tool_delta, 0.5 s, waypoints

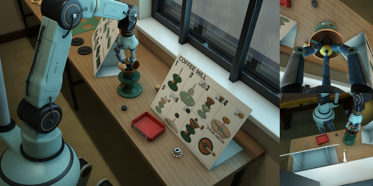R -58 803 1109, 0 100 0, -49 0 87, 29, tips 0 -22 146, 19 12 146, -19 11 146. Camera 988, 0 67 74, 100 1 0

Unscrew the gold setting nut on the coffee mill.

R501500500500500378485t500514493i482488490m520490490
